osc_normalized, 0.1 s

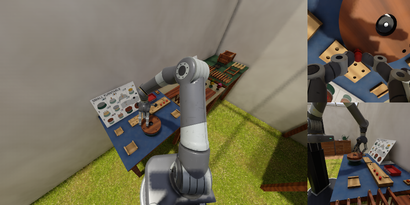R 540 179 935, -8 1 -100, -98 20 8, 9, tips 0 -19 175, 30 97 176, 0 14 177, -30 94 176. Base. Camera 18 150 1703, 66 -6 -75, -9 -100 0

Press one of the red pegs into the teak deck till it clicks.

[0.001, 0.001, -0.026, 0.000, 0.000, 0.000, 1.00, 0.000, 0.000, 0.000, 0.000, 0.000, 0.000, 0.000, 0.000, 0.000, 0.000, 0.000, 0.000, 0.000, 0.000, 0.000]
